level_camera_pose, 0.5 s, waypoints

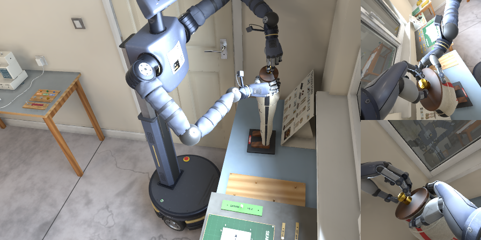R 291 996 1303, 48 20 86, 87 0 -49, 85, tips 15 -5 125, 21 94 126, 4 96 126, -12 100 121, -28 105 101. L 299 938 1325, 0 100 1, 4 -1 100, 32, tips 15 -23 124, 24 -71 126, 6 -71 126, -10 -40 66, -21 -40 59. Base. Camera 1477, -10 68 73, 99 15 0
R573749576548520586587500451085t500500500i500500500m500500500r500500500l500500500 L575734581500600501504499600032t500500500i500500500m500500500r500500500l500500500 B500500500

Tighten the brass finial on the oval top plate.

R573749576548520586587500451070t501532501i500483501m499491500r499493501 L574734581500600500445500583032r500499499
